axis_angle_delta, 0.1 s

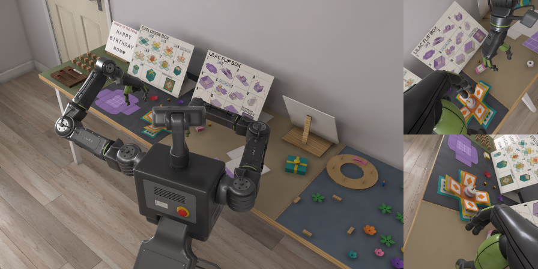R 457 204 105, 1 0 -100, 63 78 0, 50, tips 15 14 124, 24 80 126, 6 80 125, -10 40 66, -22 39 60. L 382 395 272, 0 0 -100, -78 63 0, 62, tips 15 -8 124, 23 -85 126, 6 -85 125, -10 -40 66, -22 -39 60. Base. Camera -923 -505 1340, 71 32 -63, 40 -92 -1

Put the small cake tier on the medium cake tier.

right position: 0.0 0.0 0.0; rotation: -0.73 0.53 -0.44 0.1; gripper: 5.1; thumb: 0.0 0.0 0.0; index: 0.0 0.1 0.0; middle: 0.0 0.0 0.0; ring: 0.0 0.0 -0.1; little: 0.0 0.0 0.0
left position: 0.0 0.0 0.0; gripper: 6.2; thumb: 0.0 0.0 0.0; index: 0.0 0.0 0.0; ring: 0.0 0.1 -0.1; little: 0.0 0.0 0.0
base: -0.2 -2.5 1.4
